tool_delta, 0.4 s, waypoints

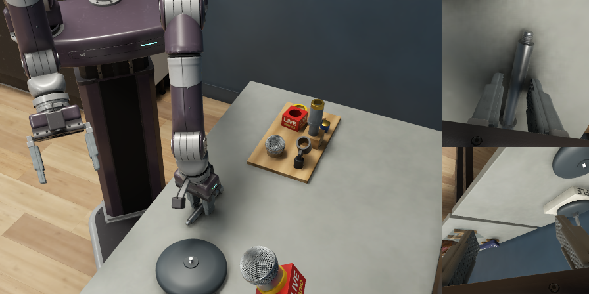R -301 692 725, 27 69 -67, 93 0 37, 94. L -46 904 828, 9 98 15, -84 -1 55, 31. Base. Camera 921, 0 66 75, 100 0 0

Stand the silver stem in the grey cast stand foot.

R500500500500500500500 L500501504500500500500 B500500500
